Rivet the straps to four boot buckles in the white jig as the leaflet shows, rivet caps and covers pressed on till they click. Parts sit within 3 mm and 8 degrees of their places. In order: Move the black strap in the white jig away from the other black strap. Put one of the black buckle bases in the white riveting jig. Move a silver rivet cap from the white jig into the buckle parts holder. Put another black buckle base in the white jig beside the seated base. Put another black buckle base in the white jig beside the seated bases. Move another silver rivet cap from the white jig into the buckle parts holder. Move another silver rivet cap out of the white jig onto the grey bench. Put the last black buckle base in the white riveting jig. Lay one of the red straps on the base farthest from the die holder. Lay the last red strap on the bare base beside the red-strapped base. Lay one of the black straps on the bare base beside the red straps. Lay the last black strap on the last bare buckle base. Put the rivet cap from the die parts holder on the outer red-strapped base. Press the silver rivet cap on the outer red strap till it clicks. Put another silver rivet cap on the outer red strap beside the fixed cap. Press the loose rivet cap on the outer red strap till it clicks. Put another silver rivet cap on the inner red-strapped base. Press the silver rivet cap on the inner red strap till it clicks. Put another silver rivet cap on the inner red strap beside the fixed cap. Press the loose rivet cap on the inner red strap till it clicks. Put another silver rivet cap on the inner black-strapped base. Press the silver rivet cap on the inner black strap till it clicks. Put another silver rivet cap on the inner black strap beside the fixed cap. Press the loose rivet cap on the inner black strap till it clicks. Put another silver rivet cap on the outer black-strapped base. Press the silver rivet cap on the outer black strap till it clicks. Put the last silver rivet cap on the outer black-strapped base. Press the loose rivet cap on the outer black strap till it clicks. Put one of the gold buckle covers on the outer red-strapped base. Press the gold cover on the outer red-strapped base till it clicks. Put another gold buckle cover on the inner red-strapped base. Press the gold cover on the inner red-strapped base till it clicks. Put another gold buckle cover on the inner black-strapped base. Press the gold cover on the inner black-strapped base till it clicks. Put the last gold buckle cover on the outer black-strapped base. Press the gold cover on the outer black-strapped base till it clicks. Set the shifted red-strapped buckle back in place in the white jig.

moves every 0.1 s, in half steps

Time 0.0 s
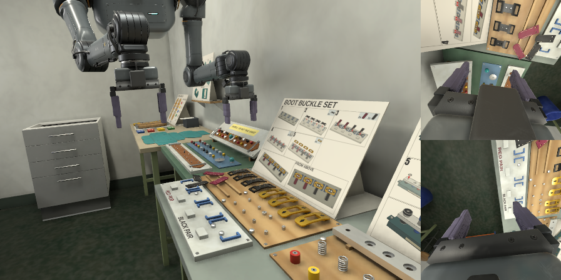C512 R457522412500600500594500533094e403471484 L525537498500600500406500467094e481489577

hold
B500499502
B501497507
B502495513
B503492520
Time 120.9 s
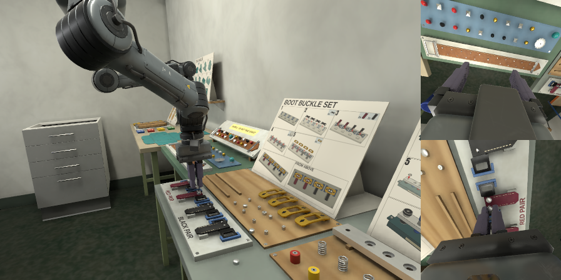C512 R484575441500600499405500468011e453477372 L473537571500600500533500406094e394489527

R498502501500498500500
R500500500
hold
hold
R500504500
R502506499
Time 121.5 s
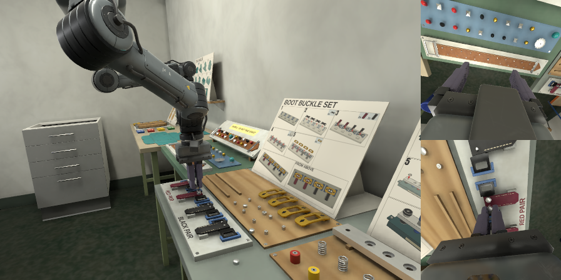C512 R484575441500600499405500468011e453477372 L473537571500600500533500406094e394489527

R502506499
R500506500
R500508500
R500510500
hold
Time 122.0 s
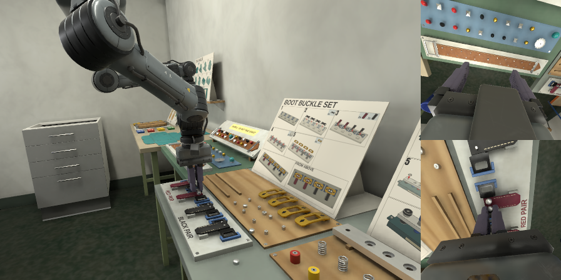C512 R484577441500600499405500468011e454478372 L473537571500600500533500406094e394489527

hold
R500502500
hold
R500502500500500500510
R500502500500500500506
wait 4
R500498500
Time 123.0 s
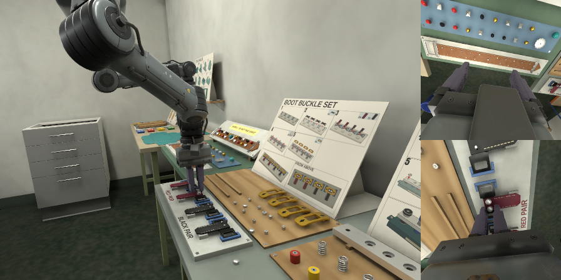C512 R484578441500600499405500468017e454478373 L473537571500600500533500406094e394489527

R500490500
R503484501
R510488503
R517496507501500502500
R515504505
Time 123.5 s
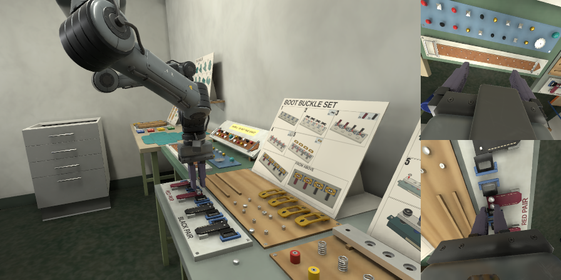C512 R486575441500600500405500468017e454478373 L473537571500600500533500406094e394489527

R505508502
R500510500
R499510498
R499514498
R499516498
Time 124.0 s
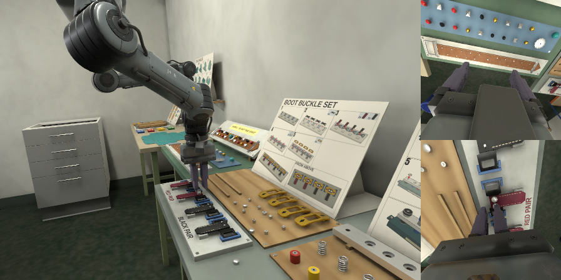C512 R487576442499600500405499467017e455479374 L473537571500600500533500406094e394489527

R497520499
R497522499
hold
hold
R499506498
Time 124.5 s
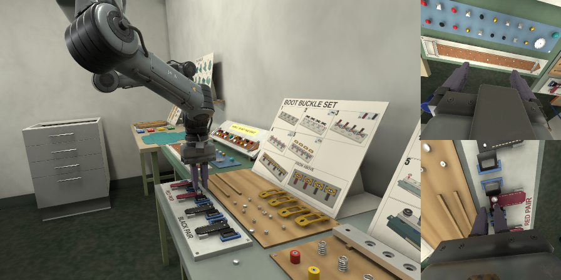C512 R487576442499600499405499467017e455479375 L473537571500600500533500406094e394489527

R501494496501500497504
R516486486501498497500
R537482474502496499500
R560486459502492499500
R573492448502490499500
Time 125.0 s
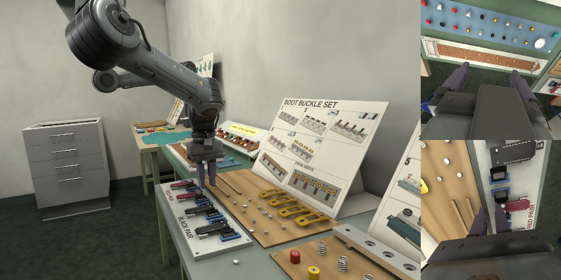C512 R495573437500600500407500464021e457477372 L473537571500600500533500406094e394489527

R579498442500490500500
R578504444500490500500
R567510450500492500500
R555514459500494500500
R538516471500496500500
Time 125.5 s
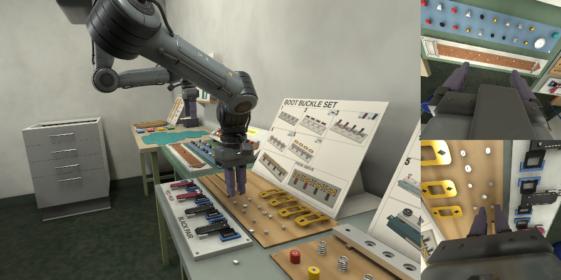C512 R514575422500600500410500457021e467473370 L473537571500600500533500406094e394489527

R522512486
R509508495499498498500
hold
hold
hold
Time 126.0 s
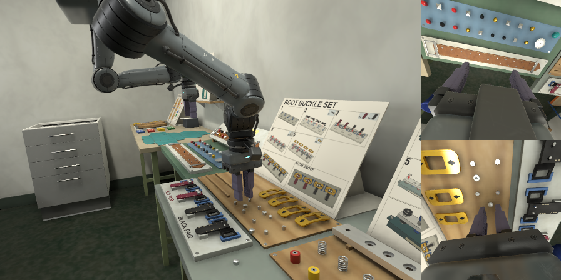C512 R517577420500600500411500455021e469473370 L473537571500600500533500406094e394489527

R498516501
R498532501
R498526501
R502512499
R502506499
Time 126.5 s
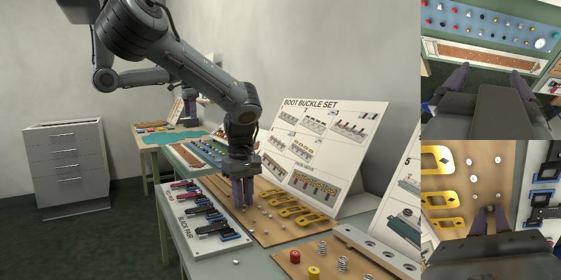C512 R517582420500600500411500455021e469474372 L473537571500600500533500406094e394489527

hold
R498500501501500502500
R500498500501500502479
hold
hold
